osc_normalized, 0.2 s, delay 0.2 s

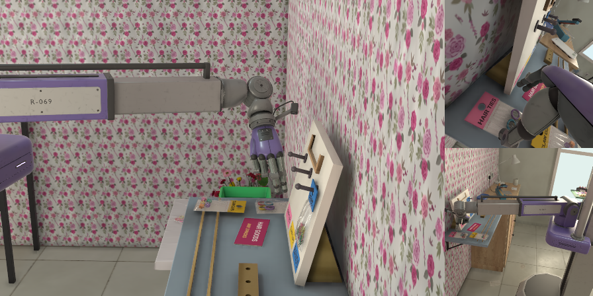R 751 242 71, 17 3 -99, 21 -98 1, 82, tips 15 -1 122, 24 95 121, 7 96 123, -9 31 78, -19 32 70. Base. Camera 905 -1092 552, -21 94 -28, 98 21 0

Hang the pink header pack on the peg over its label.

[0.004, -0.004, -0.039, -0.010, 0.061, -0.002, -0.76, 0.000, 0.000, 0.000, 0.000, 0.000, 0.000, 0.000, 0.000, 0.000, 0.000, 0.000, 0.000, 0.000, 0.000, 0.000, 0.000, 0.000, 0.000]
